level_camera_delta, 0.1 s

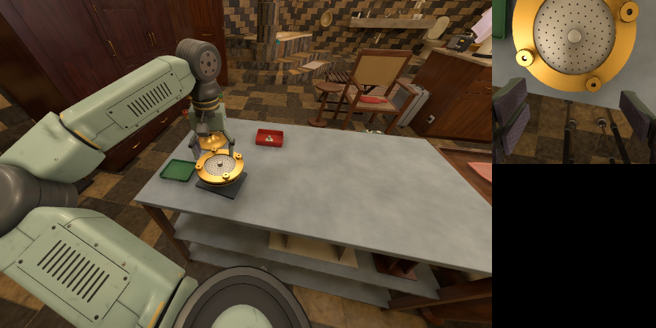R -98 326 390, -1 100 1, 100 1 -1, 90. Base. Head -3 44. Camera 525, 0 69 72, 100 0 0

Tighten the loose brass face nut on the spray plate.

R512485451499492499500 B500500500 E500500
